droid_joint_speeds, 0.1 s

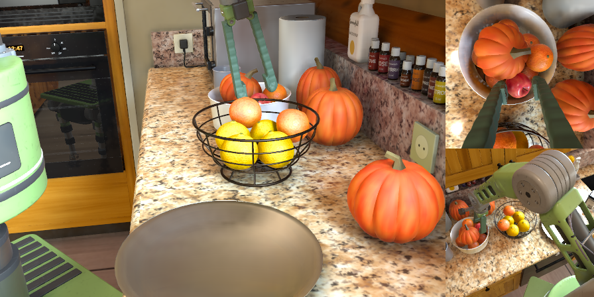R joints -69 45 95 2 26 104, 311 631 126, 8 23 -97, 59 77 23, 53. Torso joints 110. Camera 984 -254 434, -61 69 -39, 76 65 -4

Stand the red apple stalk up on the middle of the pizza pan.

[0.09, 0.06, -0.06, 0.50, 0.09, -0.52, 0.52, 0.000]
